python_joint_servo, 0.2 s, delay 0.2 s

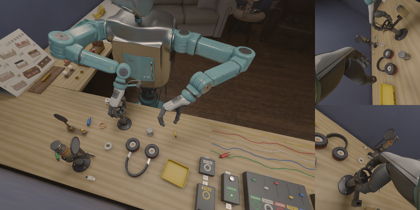R joints 114 7 -111 114 65 -87 126, 442 -9 152, 0 0 -100, 96 -28 0, 62, tips 14 8 124, 22 85 126, 4 85 126. L joints 99 80 -87 123 90 -42 -25, 487 268 232, 39 2 -92, -44 88 -17, 42, tips 15 -18 125, 21 -75 126, 4 -76 125. Torso joints 284. Base. Camera 834 302 823, -58 -15 -80, -26 97 0
right.servo_j([1.985, 0.128, -1.935, 1.991, 1.140, -1.522, 2.200])
right.gripper.move(0.062)
right.move_thumb(0.014, 0.008, 0.124)
right.move_index(0.022, 0.085, 0.126)
right.move_middle(0.004, 0.085, 0.126)
left.servo_j([1.723, 1.390, -1.518, 2.144, 1.567, -0.736, -0.433])
left.gripper.move(0.042)
left.move_thumb(0.015, -0.018, 0.125)
left.move_index(0.021, -0.075, 0.126)
left.move_middle(0.004, -0.076, 0.125)
torso.move(0.284)
base.move(0.000, 0.000, 0.000)

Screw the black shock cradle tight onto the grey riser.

right.servo_j([2.028, 0.402, -2.029, 2.120, 0.947, -0.915, 1.420])
right.gripper.move(0.064)
right.move_thumb(0.015, 0.008, 0.124)
right.move_index(0.022, 0.087, 0.125)
right.move_middle(0.004, 0.087, 0.126)
left.servo_j([1.720, 1.388, -1.521, 2.142, 1.564, -0.733, -0.434])
left.move_middle(0.005, -0.076, 0.125)
torso.move(0.285)
